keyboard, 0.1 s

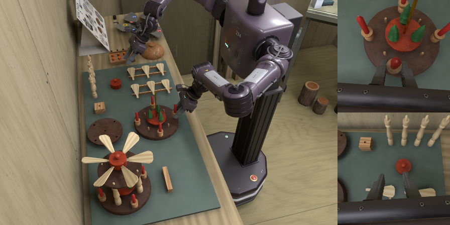R -213 932 1263, -57 79 -23, -36 0 93, 36. L 31 1037 984, -56 82 -9, -16 0 99, 26. Base. Camera 1127, 0 72 69, 100 0 0

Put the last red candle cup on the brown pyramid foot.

L> f6 w8 e1 x26
